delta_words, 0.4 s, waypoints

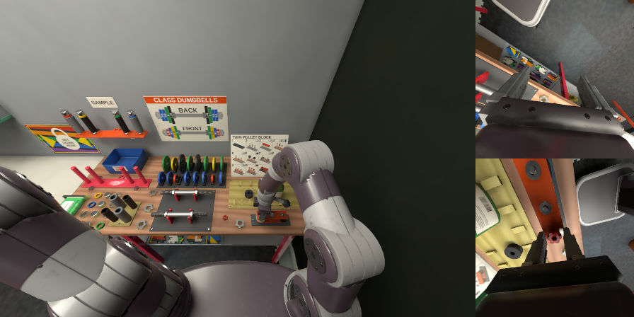R 114 711 355, 0 100 1, -9 1 -100, 35. L -401 637 141, 1 100 0, -91 0 -42, 94. Base. Camera 1540, 0 70 71, 100 0 0

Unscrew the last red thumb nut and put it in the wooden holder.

R near 1 cw 51 L right 1 near 1 B500500500
